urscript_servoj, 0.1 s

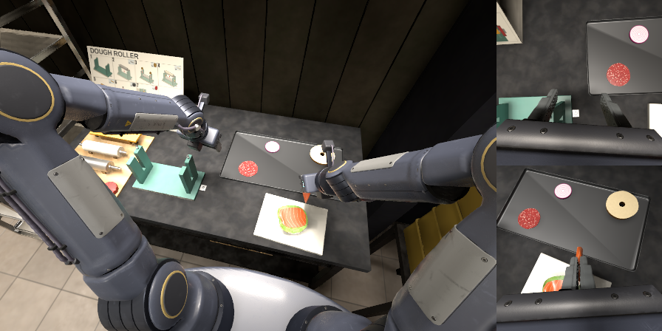R joints -34 32 -20 125 52 -5 117, 463 -73 144, 50 22 -84, 40 -92 0, 3. L joints 11 21 9 112 131 -29 25, 501 264 179, 40 3 -91, -11 -99 -8, 69. Torso joints 493. Base. Camera 44 18 748, 58 14 -81, 24 -97 0
servoj([-0.5891, 0.5587, -0.3511, 2.1789, 0.9121, -0.0786, 2.0458]) # right
rq_move(248) # right
servoj([0.1891, 0.3688, 0.1550, 1.9541, 2.2877, -0.5120, 0.4379]) # left
rq_move(96) # left
set_torso([0.493])
set_base([0.000, 0.000, 0.0000])

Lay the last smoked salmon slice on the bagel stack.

servoj([-0.4840, 0.4559, -0.2431, 2.3280, 0.8504, -0.1483, 2.0405]) # right
rq_move(241) # right
servoj([0.1882, 0.3692, 0.1542, 1.9539, 2.2863, -0.5119, 0.4395]) # left
set_base([0.000, 0.000, -0.0001])
